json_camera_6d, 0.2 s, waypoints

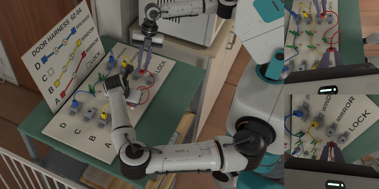R 0 -111 1510, -16 86 49, 99 15 7, 19. L -42 34 1381, 19 26 95, 95 21 -25, 19. Base. Camera 1144, 0 -66 -75
{"right": {"position": [0.000, -0.111, 1.510], "rotation": [0.012, -0.491, 0.871, 0.987, 0.147, 0.069], "gripper": 0.019}, "left": {"position": [-0.042, 0.034, 1.381], "rotation": [0.266, -0.943, 0.202, 0.945, 0.214, -0.246], "gripper": 0.019}, "base": [0.000, 0.000, 0.000]}

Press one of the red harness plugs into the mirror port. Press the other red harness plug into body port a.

{"right": {"position": [-0.004, -0.113, 1.511], "rotation": [0.110, -0.370, 0.923, 0.979, 0.203, -0.035], "gripper": 0.000}, "left": {"position": [-0.048, 0.038, 1.379], "rotation": [0.274, -0.957, 0.101, 0.936, 0.240, -0.259], "gripper": 0.000}, "base": [0.000, 0.000, 0.000]}
